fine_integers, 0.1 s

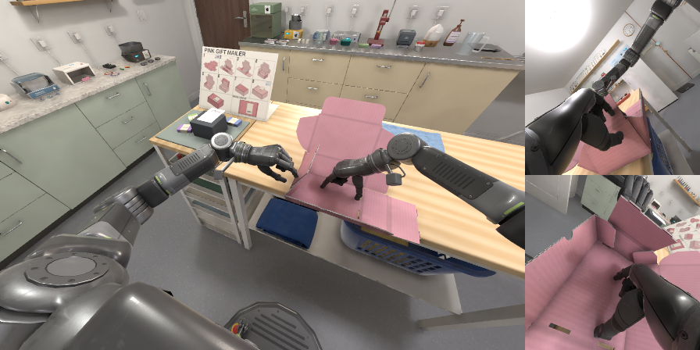R 536 -34 864, -8 2 -100, 6 100 1, 68, tips 15 -12 122, 16 100 125, 6 43 74, -10 40 66, -21 39 60. L 464 122 940, 13 -73 -67, 0 68 -73, 21, tips 15 -21 125, 15 -71 125, 6 -43 74, -10 -40 65, -21 -39 59. Base. Head 24 44. Camera 97 35 1354, 61 29 -74, 41 -91 -3
53606,-3423,86384,-915,-30574,-198,6825,1531,-1156,12200,1570,10019,12525,621,4319,7445,-1017,4026,6617,-2116,3911,6000,46378,12228,94026,-736,27658,-12066,2061,1496,-2141,12459,1458,-7075,12479,638,-4329,7353,-966,-4019,6547,-2144,-3898,5883,0,0,0,4201,7686

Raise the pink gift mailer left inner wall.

53409,-3572,85371,-901,-30521,-82,5341,1454,-715,12334,1569,9125,12721,616,4306,7439,-1024,4048,6622,-2075,3909,5980,46424,11068,93711,-618,27612,-12353,4146,1491,-816,12471,1460,-8908,12479,630,-4357,7404,-966,-4027,6639,-2120,-3918,5894,0,0,-2,4200,7685
